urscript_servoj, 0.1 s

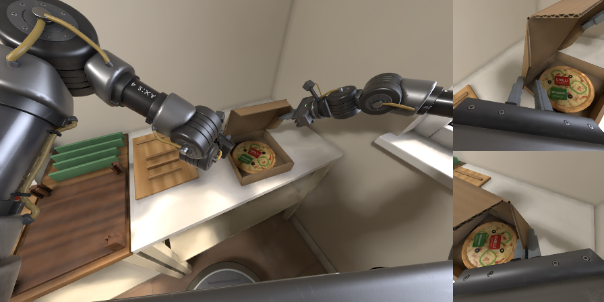R joints 111 59 -115 108 -29 -2 -97, 636 -284 171, 62 49 -61, 74 -62 26, 2. L joints 115 -2 -117 121 -64 -54 -13, 553 -37 159, 81 -35 -46, -53 -76 -36, 23. Torso joints 688. Base. Head -5 47. Camera 130 -7 524, 68 -6 -73, -9 -100 0
servoj([1.9410, 1.0323, -2.0100, 1.8869, -0.4982, -0.0346, -1.7001]) # right
rq_move(250) # right
servoj([2.0093, -0.0366, -2.0349, 2.1140, -1.1185, -0.9338, -0.2271]) # left
rq_move(202) # left
set_torso([0.688])
set_base([0.000, 0.000, 0.0000])
set_head([-0.0891, 0.8140])

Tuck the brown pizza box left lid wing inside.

servoj([1.9071, 1.0535, -2.0252, 2.0166, -0.4249, -0.2956, -1.4699]) # right
rq_move(251) # right
servoj([1.9834, 0.0193, -2.0414, 2.1274, -0.9396, -0.9385, -0.5478]) # left
rq_move(203) # left
set_torso([0.689])
set_base([0.000, 0.000, -0.0003])
set_head([-0.0905, 0.8137])
